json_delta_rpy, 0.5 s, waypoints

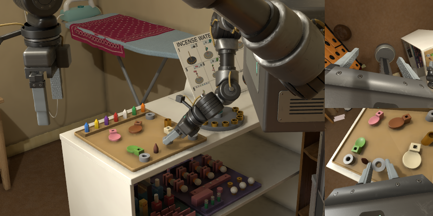R 346 -499 826, 69 -22 -69, -31 -95 0, 37. L 548 285 1301, 0 0 -100, 0 -100 0, 110. Camera 310 1188 1688, 3 -91 -40, -100 -2 -3

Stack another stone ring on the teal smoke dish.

{"right": {"position": {"x": -104.4, "y": -118.2, "z": 121.6}, "rotation": {"roll": 0.0, "pitch": 0.1, "yaw": -23.9}, "grip": 0.25}, "left": {"position": {"x": -0.3, "y": 0.3, "z": -0.1}, "rotation": {"roll": 0.0, "pitch": 0.0, "yaw": 0.1}}}
